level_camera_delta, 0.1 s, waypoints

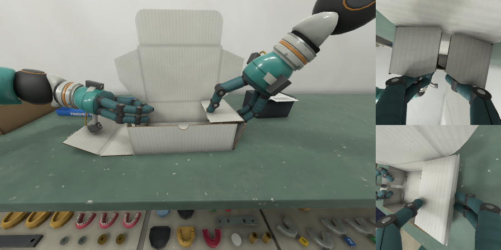R 92 131 287, -52 81 27, 85 47 24, 61, tips 0 -40 145, 12 39 147, -12 38 147. L -106 127 291, 96 26 5, -8 12 99, 29, tips 0 22 145, 12 -24 146, -12 -24 146. Base. Head 0 30. Camera 1063, 0 50 87, 100 0 0

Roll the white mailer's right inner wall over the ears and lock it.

R498503502502505488501t500500500i500499500m500500500 L499508501498500499502t500501500i500500500m500500500 B500500500 E502500
